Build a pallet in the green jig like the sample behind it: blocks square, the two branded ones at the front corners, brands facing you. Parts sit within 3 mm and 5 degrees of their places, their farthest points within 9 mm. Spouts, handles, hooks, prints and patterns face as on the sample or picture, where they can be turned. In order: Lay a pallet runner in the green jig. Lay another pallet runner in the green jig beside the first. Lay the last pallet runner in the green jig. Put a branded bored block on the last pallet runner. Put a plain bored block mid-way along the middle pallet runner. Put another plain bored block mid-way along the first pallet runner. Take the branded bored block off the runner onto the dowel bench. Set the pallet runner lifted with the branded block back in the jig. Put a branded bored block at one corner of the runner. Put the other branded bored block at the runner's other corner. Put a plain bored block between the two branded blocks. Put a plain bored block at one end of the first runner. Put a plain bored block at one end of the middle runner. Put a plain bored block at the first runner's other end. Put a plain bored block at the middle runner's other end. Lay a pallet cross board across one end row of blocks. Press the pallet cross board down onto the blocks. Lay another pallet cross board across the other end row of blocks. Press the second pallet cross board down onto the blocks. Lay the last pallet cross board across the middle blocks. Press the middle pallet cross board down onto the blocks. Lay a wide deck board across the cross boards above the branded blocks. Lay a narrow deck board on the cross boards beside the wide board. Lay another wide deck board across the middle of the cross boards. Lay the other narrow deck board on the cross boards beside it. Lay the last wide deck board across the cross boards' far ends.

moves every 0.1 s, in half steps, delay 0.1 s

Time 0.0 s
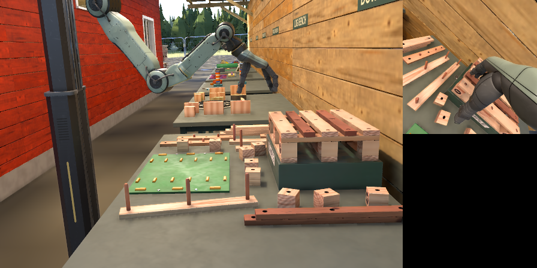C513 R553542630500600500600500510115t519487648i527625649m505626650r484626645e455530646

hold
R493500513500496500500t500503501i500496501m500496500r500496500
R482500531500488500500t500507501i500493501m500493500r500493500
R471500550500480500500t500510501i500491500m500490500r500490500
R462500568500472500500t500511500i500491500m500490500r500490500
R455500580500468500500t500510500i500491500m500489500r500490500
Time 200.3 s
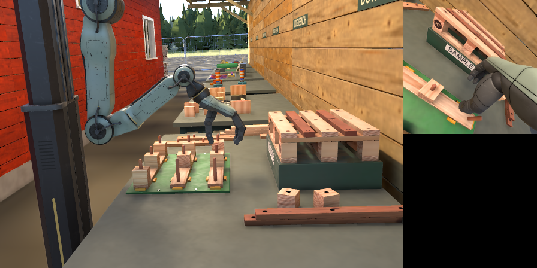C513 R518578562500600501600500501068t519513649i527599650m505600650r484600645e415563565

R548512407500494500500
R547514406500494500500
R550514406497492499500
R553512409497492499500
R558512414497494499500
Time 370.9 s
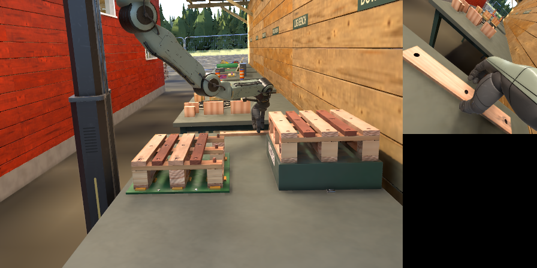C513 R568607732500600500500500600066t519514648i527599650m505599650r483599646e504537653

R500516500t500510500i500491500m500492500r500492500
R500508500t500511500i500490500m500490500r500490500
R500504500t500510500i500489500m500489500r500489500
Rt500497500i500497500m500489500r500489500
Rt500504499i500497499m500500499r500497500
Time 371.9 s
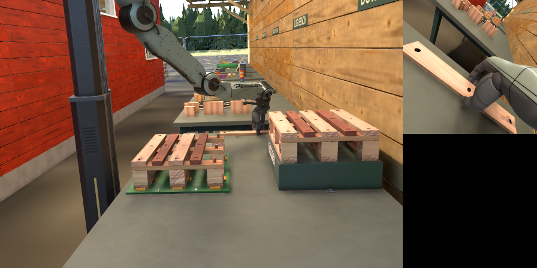C513 R568608732500600500500500600044t520525648i527589650m505588649r484586646e504537653

R500428500r500494499
R500416500t502535490i500479495m501490497
R500416500
R500424500
R501446502
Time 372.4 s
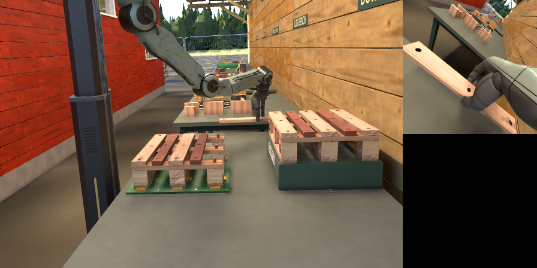C513 R568587732500600500500500600044t521525649i527588650m505587650r483585646e503538652

R501468502
hold
R499500498
R499504498
R500502500t500535489
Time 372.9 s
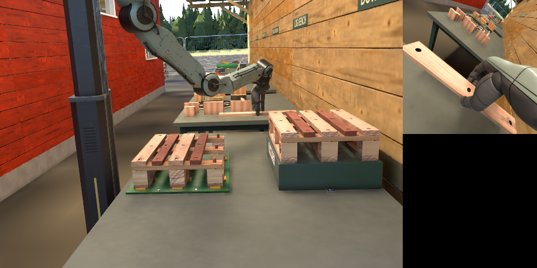C513 R568583732500600500500500600044t521525649i527588650m505587650r483585646e503537653

hold
hold
hold
B496500500
B485500500
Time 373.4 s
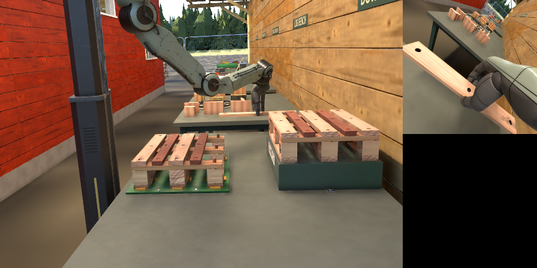C513 R568584732500600500500500600044t520525648i527588650m505587650r483585646e503537653

R497498499 B471500500
R493494499499500498500 B461500500
B456500500
B458500500
B466500500
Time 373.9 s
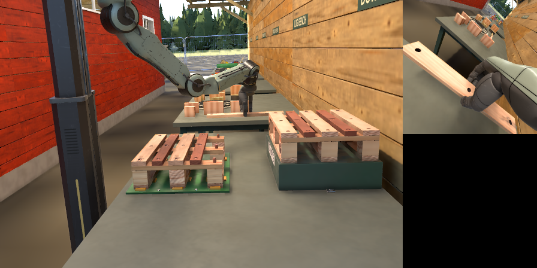C513 R547583729501600500500500600044t520525648i527588650m505587650r483585646e483537650

B479500500
hold
hold
hold
hold
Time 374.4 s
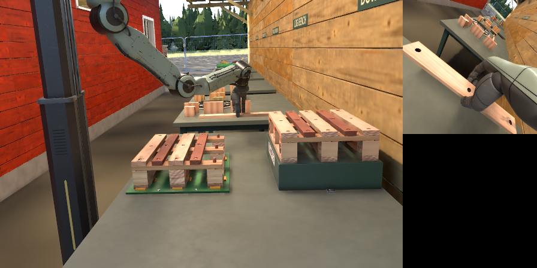C513 R543584729500600500500500600044t520525648i527588650m505587650r483585646e477537650

hold
hold
hold
hold
R491498480500506500500
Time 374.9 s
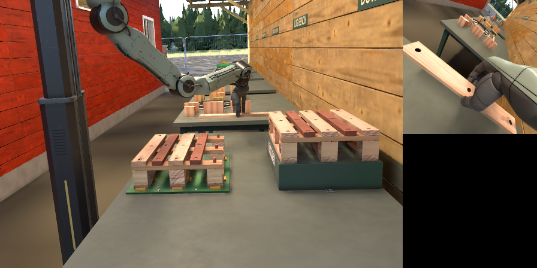C513 R543584729500600500500500600044t520525648i527588650m505587650r483585646e477537650

R478492457500514500500t499535490r501494498
R470490439500520500500
R466490432500522500500
R464492426500524500500
R461492421501526502500r500495499
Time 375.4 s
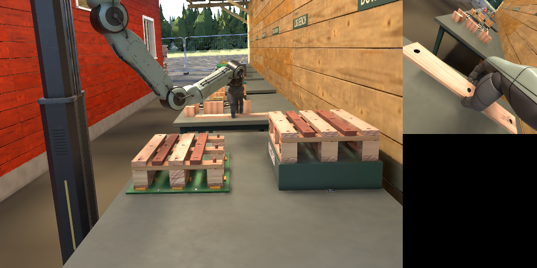C513 R535581712501600500518499598044t519525649i527588650m505587650r484585645e465552638

R456492415499528503500
R453490407498530501500
R453488403498532501500
R453490403498532501500
R453490403498532501500
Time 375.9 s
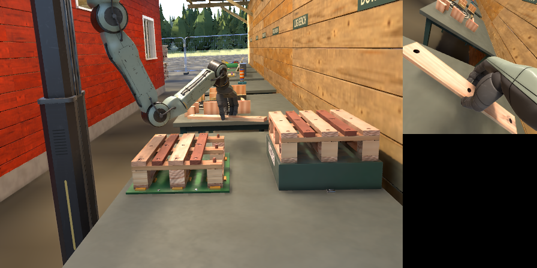C513 R522579687501600501546499589044t519525649i527588650m505587650r483586646e445564622

R455490402499532503500
R458490400499534503500
R464490398498534501500
R471488394496534502500
R479488393496534502500
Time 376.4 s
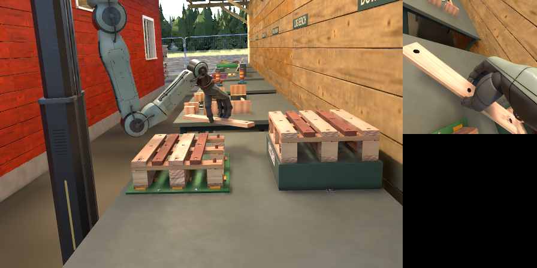C513 R511576658501600501572499569044t519525649i527588650m505587650r483586646e426569611

R490490392498534501500t502535489
R496490392498534501500
R500488390498536501500
R502488391498536501500
R504490390498534501500
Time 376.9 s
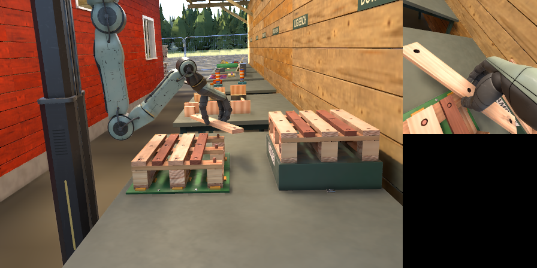C513 R509572628501600501591499541044t519525648i527588650m505587650r483586646e417570607

R504490390496534502500
R504490390496536502500
R504492390498536501500
R503502397498532501500
R503518415498526501500
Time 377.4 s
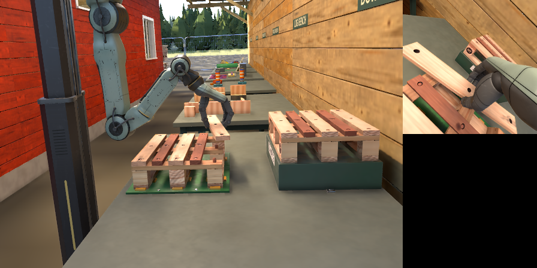C513 R510571598500600501599500510044t519525648i527588650m505587650r483586646e417570607

R504530437497520499500
R503536463496512500500
R501532484
R502522495498502501500
R501514497
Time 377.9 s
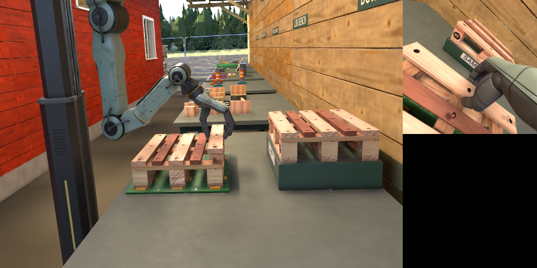C513 R510579589500600500600500500044t519525648i527588650m505587650r483586646e413570608

hold
R500502500
hold
hold
R498502501
R497504499501500497500
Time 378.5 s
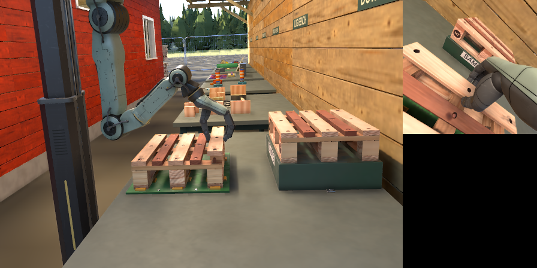C513 R510580589500600500600500499044t519525648i527588650m505587650r483586646e412570609

R495504498
R495504498
R497506499
R500510500
R500510500
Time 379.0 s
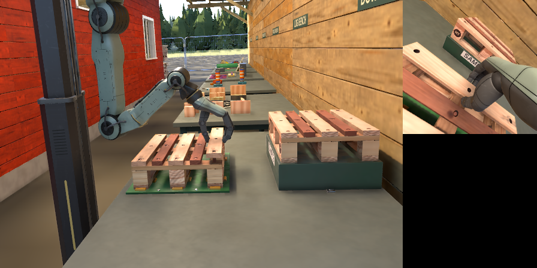C513 R509582589501600500600499499044t519525648i527588650m505587650r483586646e410570610

R500510500
R498510501
R498508501t503535490
hold
hold
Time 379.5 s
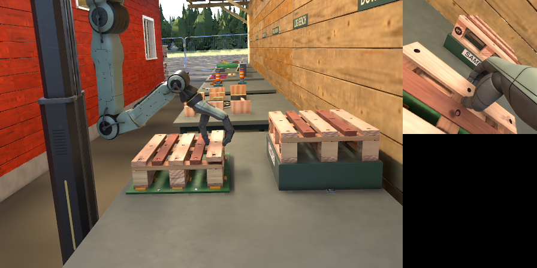C513 R509585589501600500600499499044t519525648i527588650m505587650r483586646e408569610

hold
R500506500
R500514500
R500516500
R500514500
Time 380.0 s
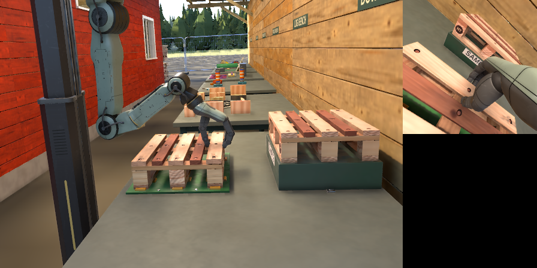C513 R509587589501600500600499500044t519525648i527588650m505587650r483586646e407569610

R498512501
R498514501t501527494i500485497m500493498r500496499
R500508500t500509498i500495499m500497499r500499500
R500502500t500499500i500501500m500501500r500501500
R500500500
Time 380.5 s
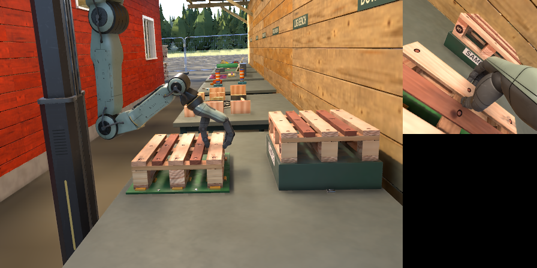C513 R510587589501600500600499500046t519524648i527589650m505588650r483586646e407569610

Rt500499500r500501500
R500496500t500499500i500501500m500501500r500501500
R503488501t500497500i500503500m500503500r500503500
R503476501t500493500i500506500m500507500r500507500
R502464499t500494500i500504500m500505500
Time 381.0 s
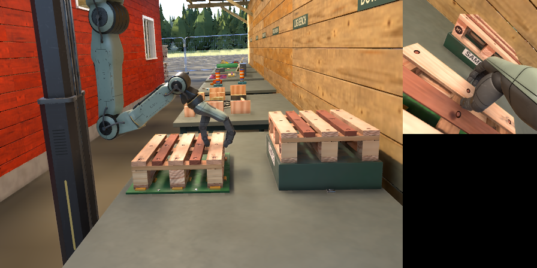C513 R510584589501600500600499499054t519520649i527593650m505592650r483591646e409569610

R502450499t500498500i500501500m500502500
R500442500t500499500i500501500m500501500r500503500
R498442501t500497500i500504500m500504500r500505500
R498448501t500493500i500507500m500508500r501508500
R498458501t500491500i500510500m500510500r501510500
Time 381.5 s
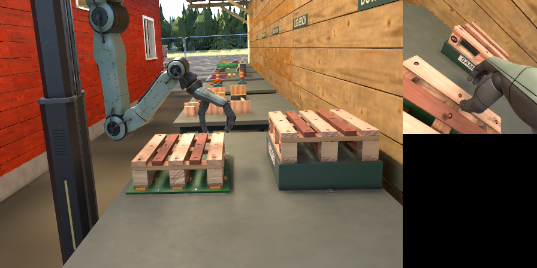C513 R510569589501600500600499499066t519514649i527599650m505599650r484599646e419570606

R497472499t500489500i500511500m500511500r500511500
R497484499t500491500i500509500m500508500r500509500
R500492500m500505500
R500496500
hold
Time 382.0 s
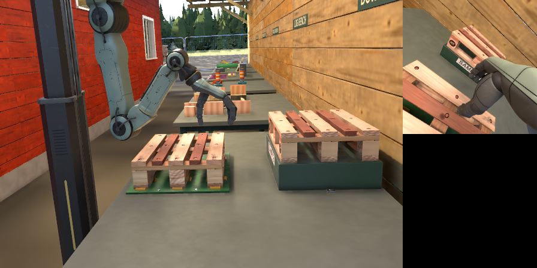C513 R509565589501600500600499499090t519502649i527611650m505611650r484611646e423569605

hold
hold
hold
hold
hold
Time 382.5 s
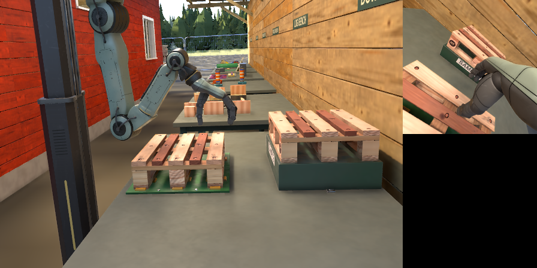C513 R509565589501600500600499499090t519501649i527611650m505611650r484611646e423569605

hold
hold
hold
hold
hold
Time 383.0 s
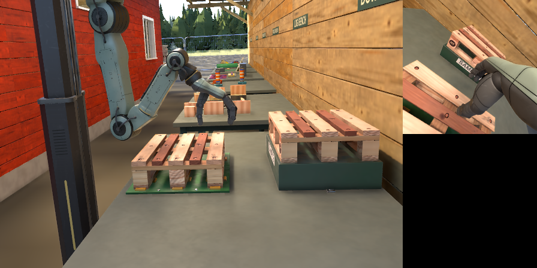C513 R509565589501600500600499499090t519501649i527611650m505611650r484611646e423569605

done
